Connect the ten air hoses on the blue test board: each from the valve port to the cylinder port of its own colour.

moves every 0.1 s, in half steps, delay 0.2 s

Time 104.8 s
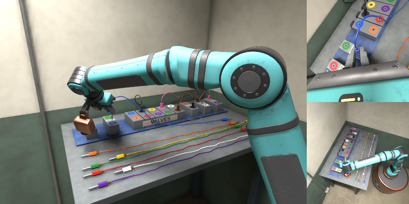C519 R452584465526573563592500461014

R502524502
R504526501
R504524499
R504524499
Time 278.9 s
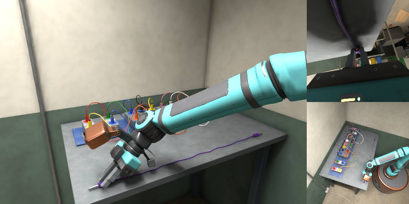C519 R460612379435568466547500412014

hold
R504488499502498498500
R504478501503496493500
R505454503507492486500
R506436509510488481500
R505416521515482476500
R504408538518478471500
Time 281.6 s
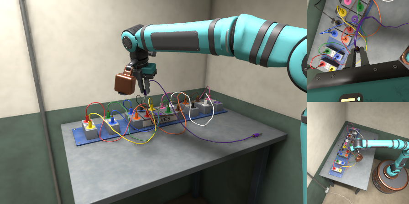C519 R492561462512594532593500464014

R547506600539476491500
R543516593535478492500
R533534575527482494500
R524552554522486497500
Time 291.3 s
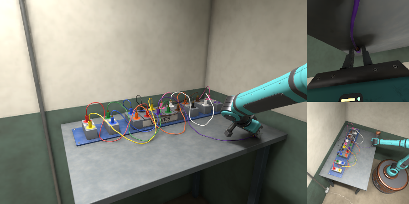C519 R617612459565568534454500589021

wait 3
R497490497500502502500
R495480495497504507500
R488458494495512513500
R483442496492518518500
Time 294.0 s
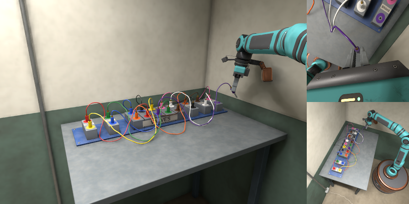C519 R602571507484598507540500592014

R482474568519532531500
R482474568521534530500
R483476569523534530500
R483478569525532529500
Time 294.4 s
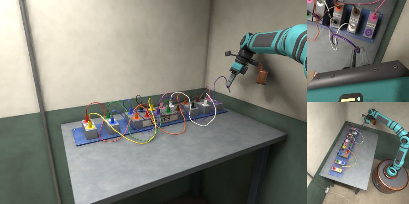C519 R599567519468592522557500582014

R484482567527532527500
R485488563526530523500
R487508552522526518500
R488532540518520514500
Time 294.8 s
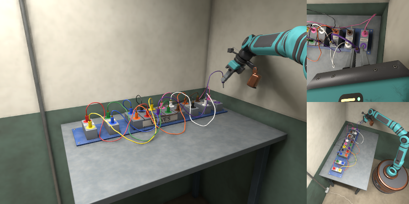C519 R596564531460582541572501569014

R491558525512512510500
R494572512
R498576502
R500574498
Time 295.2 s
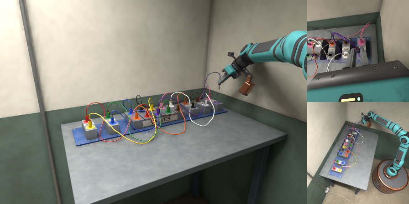C519 R595568538458574553579501561014

R499558496
R499540496
R499520496
hold
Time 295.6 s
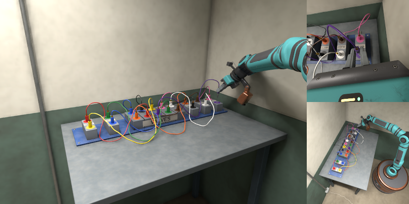C519 R594582539458573554579500561014

hold
hold
R499506496
R499514496
R500524498
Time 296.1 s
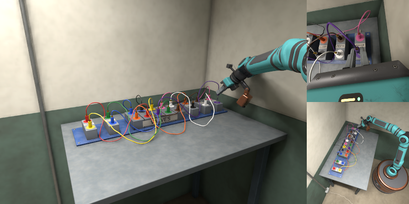C519 R595584539458573554579500561014

R500526498
R500526498
R500526498
R500528498
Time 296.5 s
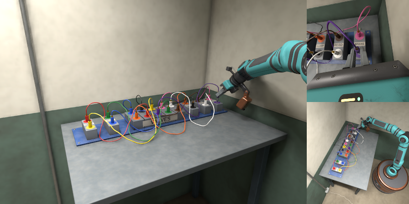C519 R595589539458573554579500561014

R500532498
R499534496500500498500
R498540498495502497500
R498540498
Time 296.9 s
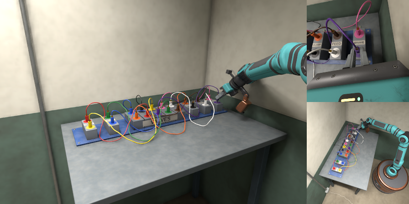C519 R594593539458572555579500561014

R498548500490500494500
R498550500
R498544500
R498534500
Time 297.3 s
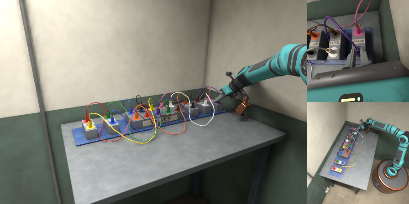C519 R595596539459573555580500560015

hold
hold
hold
hold
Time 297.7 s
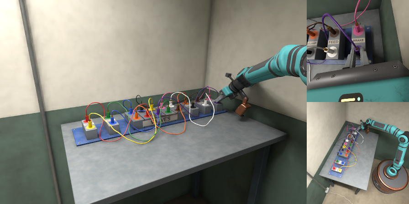C519 R594597539459573555580500560015

R498514498495500497500
R500498498498500498500
R500496498498500500500
R500494498498500500516
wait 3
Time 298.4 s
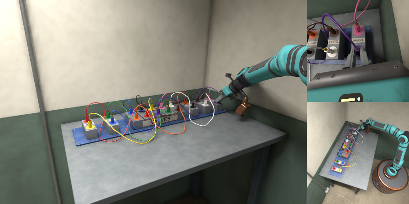C519 R594597539458573554580500560018

hold
R501486494
R504472491
R509448484
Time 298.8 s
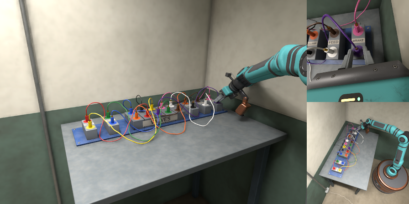C519 R595597539459573554580501560030

R514428478
R517406467
R521394456
R520392436
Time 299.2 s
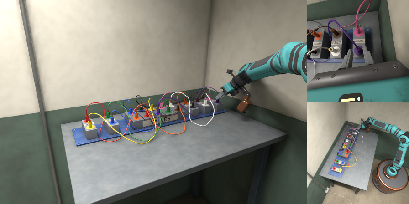C519 R596590537459573554580501560030

R520402418
R518414400
R516428390
R515444392
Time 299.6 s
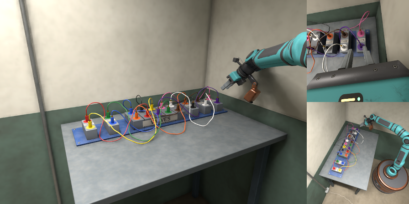C519 R599573528459573554580501560030

R511454405
R507468429
R504478452
R503490475
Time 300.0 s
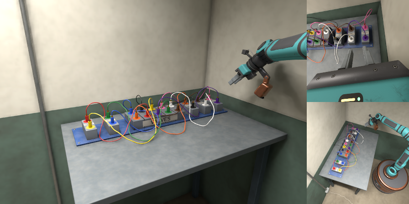C519 R602562510459573554580500560030

R501494487
R501496494
hold
hold
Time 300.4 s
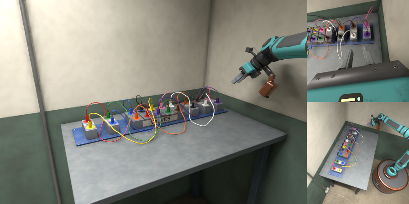C519 R603560504459573554580501560030

hold
hold
hold
hold
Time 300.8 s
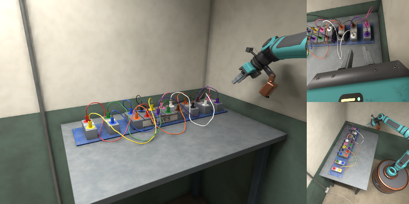C519 R603560504459573554580501560030

hold
hold
hold
hold
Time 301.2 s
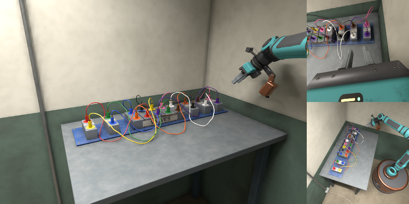C519 R603560504459573554580501560030

done
